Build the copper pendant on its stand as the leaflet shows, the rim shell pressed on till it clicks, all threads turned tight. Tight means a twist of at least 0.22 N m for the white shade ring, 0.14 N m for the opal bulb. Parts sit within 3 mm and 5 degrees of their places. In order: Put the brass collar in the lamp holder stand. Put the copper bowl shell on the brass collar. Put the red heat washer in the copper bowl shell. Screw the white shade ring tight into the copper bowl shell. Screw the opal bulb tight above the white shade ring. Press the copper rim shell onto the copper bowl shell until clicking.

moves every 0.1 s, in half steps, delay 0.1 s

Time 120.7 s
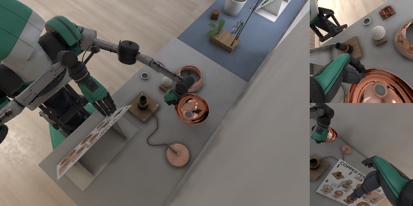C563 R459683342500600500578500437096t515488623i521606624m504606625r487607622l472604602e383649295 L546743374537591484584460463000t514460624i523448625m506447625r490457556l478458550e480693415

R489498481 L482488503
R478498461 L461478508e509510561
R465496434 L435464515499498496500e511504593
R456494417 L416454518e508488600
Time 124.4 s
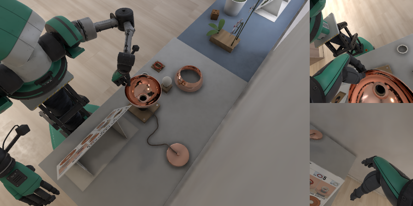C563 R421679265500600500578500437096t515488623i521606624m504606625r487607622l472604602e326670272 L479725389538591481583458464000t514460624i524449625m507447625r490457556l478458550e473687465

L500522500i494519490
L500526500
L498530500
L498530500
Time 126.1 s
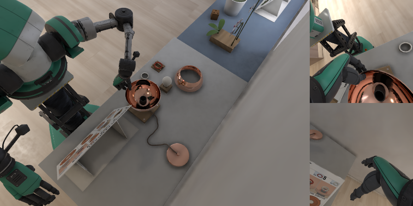C563 R421679265500600500578500437096t515488623i521606624m504606625r487607622l472604602e326670272 L479736389537591481583459464002t514463625i525447625m507445625r490457556l478458550e471689467

Lt501512500i500487501m500490501
Li499490500m500491500r500502507l501502506
Lt501505500i499495500r500500504l500501503
Lt500499500m499498500r500500504l501502504
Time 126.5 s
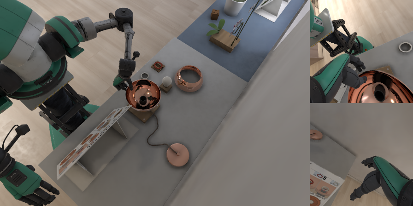C563 R421679265500600500578500437096t515488623i521606624m504606625r487607622l472604602e326670272 L479736389537591481583459464023t515473624i525435626m507435625r490459560l478459554e471689467

Lt500498500r500500502l501501503
Lr500500502
Lr500500502l500500502
hold
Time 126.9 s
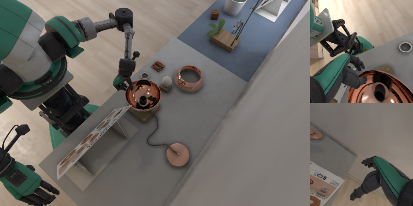C563 R421679265500600500578500437096t515488623i521606624m504606625r487607622l472604602e326670272 L479736389537591481583459464024t515473624i524434625m506433625r490459565l479461559e471689467

Lr500501501
Lr500501501
L498496500
L496478503
L493458509500498500500t500503500i500496500m500497500
L503446520500488502500t500509500i500491500m500491500
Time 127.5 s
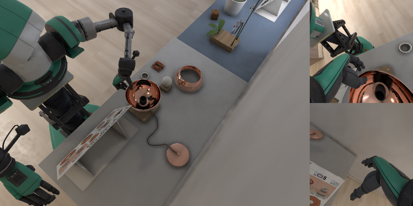C563 R421679265500600500578500437096t515488623i521606624m504606625r487607622l472604602e326670272 L479733389537591481583458464024t515473624i524434625m506433625r490460566l478461559e471689467

L513448535503478506500t500514500i500486500m500486500
L526460545503468508500t500517500i500483500m500483500
L535478550503464510500t500515500i500486500m500486500
L539496551503462510500
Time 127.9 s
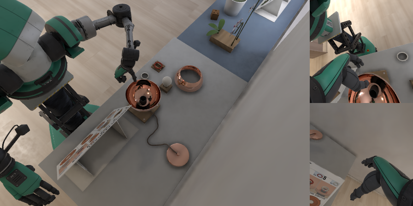C563 R421679265500600500578500437096t515488623i521606624m504606625r487607622l472604602e326670272 L482724397536592488590462478056t515488624i524417625m506417625r490460566l478461559e469686471

L539508551503462510500
L537518549501462510500t500501500
L538524551501462510500
L538530551499462510500
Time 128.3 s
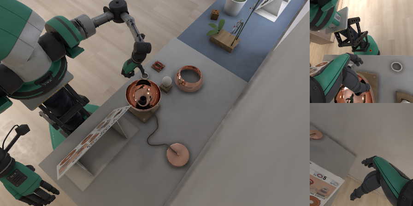C563 R421679265500600500578500437096t515488623i521606624m504606625r487607622l472604602e326670272 L490726407531595498595469502068t515495624i524412625m506412625r490460566l478461559e464685477

L538532551499462510500
L539534551499462510500
L540534553499462508500
L540534553497462508500
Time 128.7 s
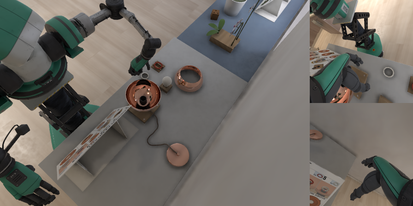C563 R421679265500600500578500437096t515488623i521606624m504606625r487607622l472604602e326670272 L497733418523597505593476527068t515495624i524412625m506412625r490460566l478461559e460683482

L540534553495462509500
L538534553495460509500
L538534553495462509500
L540534553495462509500
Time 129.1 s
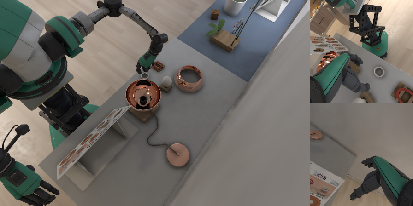C563 R421679265500600500578500437096t515488623i521606624m504606625r487607622l472604602e326670272 L504740429515599508584483552068t515495624i524412625m506412625r490460566l478461559e456682485

L540534553495462507500
L540534553495462507500
L538534553493462507500
L538534553493462507500
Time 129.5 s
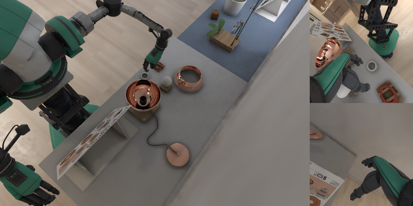C563 R421679265500600500578500437096t515488623i521606624m504606625r487607622l472604602e326670272 L512747439507599507568490573068t515495624i524412625m506412625r490460566l478461559e455682486

L538534553493462505500
L540534553493462505500
L538534553493462505500
L530528544492468503500
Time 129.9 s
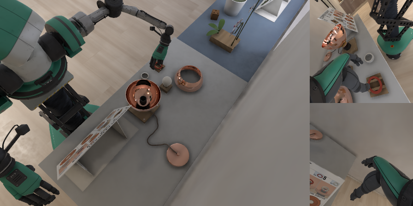C563 R421679265500600500578500437096t515488623i521606624m504606625r487607622l472604602e326670272 L519754450501600503547497588068t515495624i524412625m506412625r490460566l478461559e456683485

L521522533494476501500
L512512516
L505504507500496500500
hold
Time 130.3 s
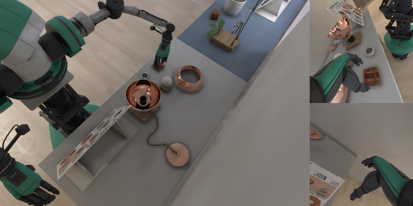C563 R421679265500600500578500437096t515488623i521606624m504606625r487607622l472604602e326670272 L523758456500600499534501594068t515495624i524412625m506412625r490460566l478461559e457684484

hold
hold
L498514502t500498500i500501500m500501500
L497530505t500495500i500502500m500502500r500500498l501500499
L497542506t500498500i500501500m500501500r499500500l501500500
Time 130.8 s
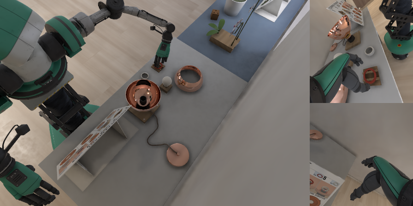C563 R421679265500600500578500437096t515488623i521606624m504606625r487607622l472604602e326670272 L523759456500600500534500594068t515494624i524412625m506412625r490460566l478461559e457685484

L499544504t500495500i500503500m500503500r500500499l500500499
L498540502t500501500i500501500m500501500r500500501l500500501
L498532500
L498516500
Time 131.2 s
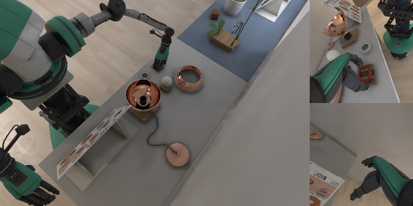C563 R421679265500600500578500437096t515488623i521606624m504606625r487607622l472604602e326670272 L523767457499600500534500594061t515490624i524415625m506414625r490460565l479461559e459687482

L498506500
hold
Lt500497500i500503500m500503500
Lt500492500i500508500m500508500
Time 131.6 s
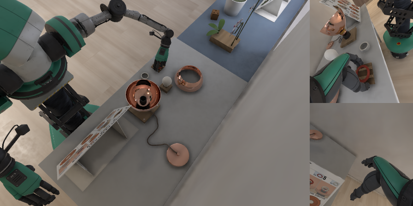C563 R421679265500600500578500437096t515488623i521606624m504606625r487607622l472604602e326670272 L523769457500600500534500594063t515492624i524414625m506414625r490460566l479461560e460688482

Lt500499500i500501500m500502500
Lt500496500i500502500m500502500r500500498l500500498
Lt500496500i500501500m500501500r500500497
Ll501500497
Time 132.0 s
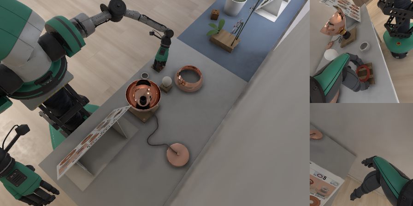C563 R421679265500600500578500437096t515488623i521606624m504606625r487607622l472604602e326670272 L523769457500600500534500594055t515488624i524418625m506418625r490460565l479461559e460688482

Lm500502500r500500497
Lt500496500i500502500m500503500r500499498l501499498
Lr500499498
Ll500499499
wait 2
L500488500
L500472500
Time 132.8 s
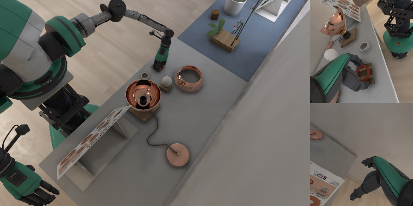C563 R421679265500600500578500437096t515488623i521606624m504606625r487607622l472604602e326670272 L523769457500600500534500594054t515487625i524419625m506418625r490459561l479460555e460688482

L500454500
L500446500
L500452500
L500466500
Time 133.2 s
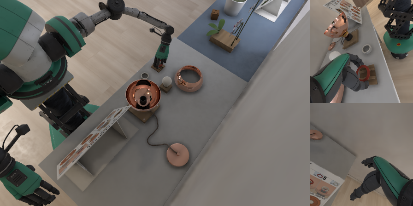C563 R421679265500600500578500437096t515488623i521606624m504606625r487607622l472604602e326670272 L523762457500600500534500594053t515487625i524419625m506418625r490459561l479460555e458685484

L500484500
hold
hold
hold
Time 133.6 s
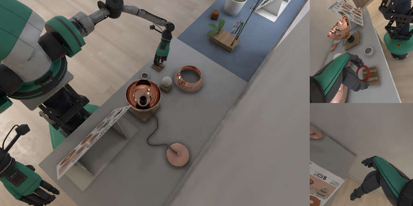C563 R421679265500600500578500437096t515488623i521606624m504606625r487607622l472604602e326670272 L523758457500600500534500594053t515487625i524419625m506418625r490459561l479460555e457684485

hold
L496482488500496500500
L492464475500492500500
L486438458500488500500
L482424444500484500500
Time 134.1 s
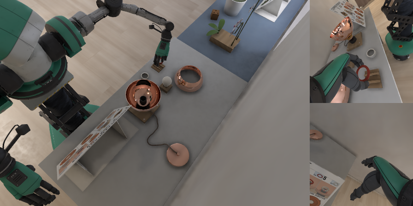C563 R421679265500600500578500437096t515488623i521606624m504606625r487607622l472604602e326670272 L522753454500600500530500595053t515487625i524419625m506418625r490459561l479460555e455682486

L479412436500480500500
L479408434500480500500
L478408432500480500500
L478410430498480500500
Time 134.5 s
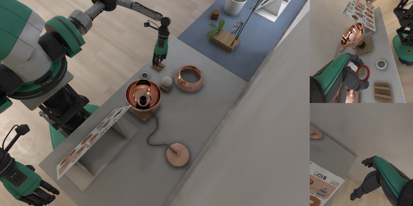C563 R421679265500600500578500437096t515488623i521606624m504606625r487607622l472604602e326670272 L518736441500600500518499598053t515487625i524419625m506418625r490459561l479460555e449677490

L477418424498478500500t501495500i499502500l500500499
L474426417498478500500
L471442407500478502500e506504497
L470458399500478502500e511508494
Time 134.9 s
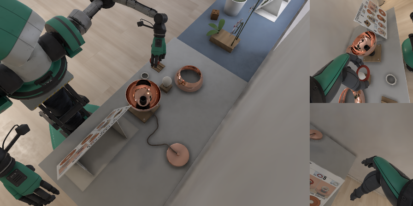C563 R421679265500600500578500437096t515488623i521606624m504606625r487607622l472604602e326670272 L513720425500600500503500600053t515487625i524419626m506418625r490459561l479460555e446674492

L469476393498478500500e521514489
L467494392498478500500e526514484
L467508392498478500500
L467528396500476500500
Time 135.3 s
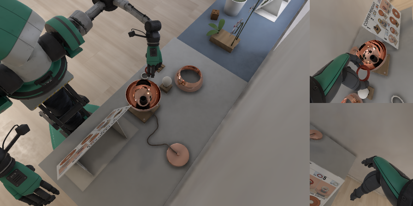C563 R421679265500600500578500437096t515488623i521606624m504606625r487607622l472604602e326670272 L507716404500600500488500599053t516487625i523419626m506418625r490459561l479460555e450676489

L473550407500476500500
L477570420498476500500
L481584436498478500500t499496500
L485588452498482498500
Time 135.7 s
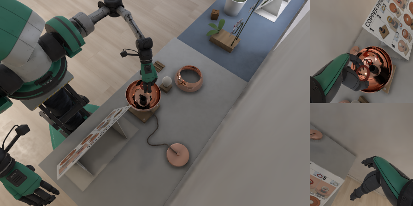C563 R421679265500600500578500437096t515488623i521606624m504606625r487607622l472604602e326670272 L502727386499600500472500596053t516487625i523419626m506418625r490459561l479460555e457681484

L489572467500486498500
L493550479500490500500
L497526490
hold
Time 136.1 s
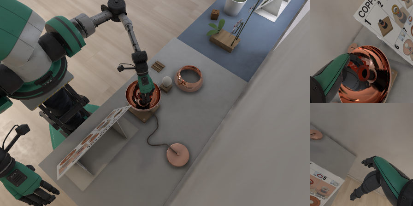C563 R421679265500600500578500437096t515488623i521606624m504606625r487607622l472604602e326670272 L500739379499600500464500593053t515487625i523419626m506418625r490459561l479460555e461685481

L500502502
hold
hold
L498506498
L495512497
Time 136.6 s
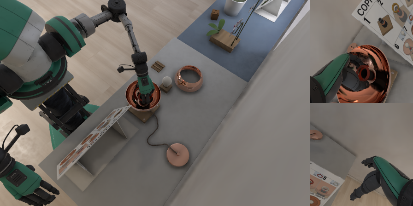C563 R421679265500600500578500437096t515488623i521606624m504606625r487607622l472604602e326670272 L500740379499600500464500593053t515487625i523419626m506418625r490459561l479460555e461686480

L495516497
L498514498
L500512500
L500512500
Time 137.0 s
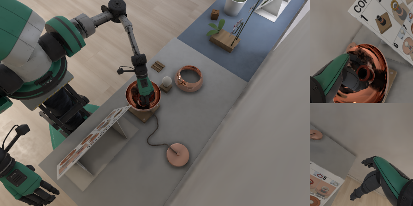C563 R421679265500600500578500437096t515488623i521606624m504606625r487607622l472604602e326670272 L499743379499600500464500593053t515487625i523419626m506418625r490459561l479460555e462686480

hold
hold
hold
L498508502
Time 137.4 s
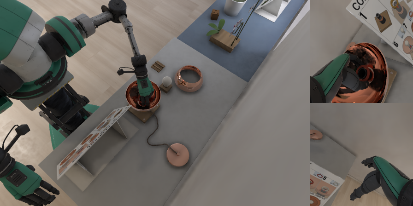C563 R421679265500600500578500437096t515488623i521606624m504606625r487607622l472604602e326670272 L499744379499600500464500593053t515487625i523419626m506418625r490459561l479460555e462687480

L498516502
L500520500
L500516500t501496499i500503500m500503500
L500508500t501496499i500503500m500503500
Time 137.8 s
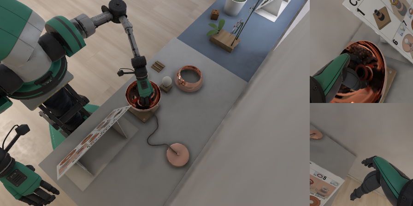C563 R421679265500600500578500437096t515488623i521606624m504606625r487607622l472604602e326670272 L499747379499600500464500593049t515484625i523421626m506420625r490459561l479460555e462687480

hold
Lt500496500i500503500m500502500
Lm500502500
Lt500496500
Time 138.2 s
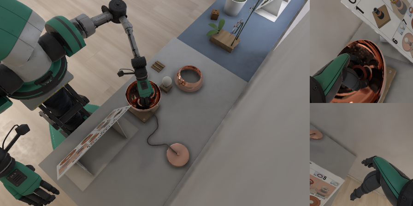C563 R421679265500600500578500437096t515488623i521606624m504606625r487607622l472604602e326670272 L499748379499600500464500593044t515483624i523424626m506423625r490459561l479460555e462687480

Lt500495500i500502500m500502500
L500500500
Lt500498500i500499500m500499500r500500501l500500501
Lt500504500i500494500m500495500r500500502l500500502
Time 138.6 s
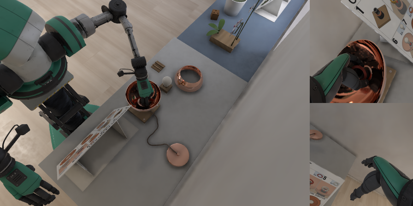C563 R421679265500600500578500437096t515488623i521606624m504606625r487607622l472604602e326670272 L499748379500600500464500593041t515482625i523426626m506425625r490459561l479460555e462687480

Lt500508500i500490500m500491500r500499503l500500503
Lt500509500r500500503
Ll500500502
Lt500503500
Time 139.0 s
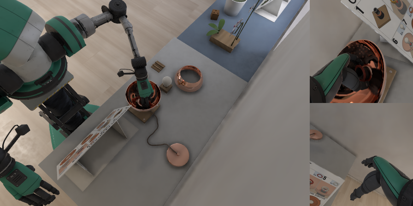C563 R421679265500600500578500437096t515488623i521606624m504606625r487607622l472604602e326670272 L499748379500600500464500593057t515489625i523417626m506417625r490459564l478460558e462687480

Lr500501501
Lt500502499r500501501l501501501
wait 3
Lt499502500
hold
L500500502
hold
hold
Lt500502501
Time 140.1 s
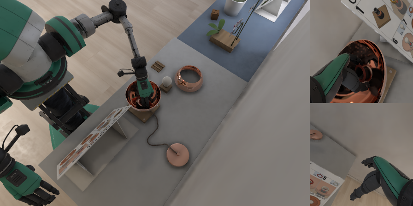C563 R421679265500600500578500437096t515488623i521606624m504606625r487607622l472604602e326670272 L499748379499600500464500593060t515491624i523416626m506416625r490460566l479461559e462687480

hold
L500492500
L500476500
L500458500t500501500
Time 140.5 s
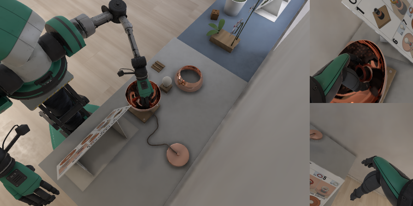C563 R421680265500600500578500437096t515488623i521606624m504606625r487607622l472604602e326670272 L499746379499600500464500593061t515492625i523416626m506416625r490460566l479461559e462687480

L500446500t500499500
L500450500500506500500
L502466500500520500500
L504484501500536500500t500497500i500505500m500505500
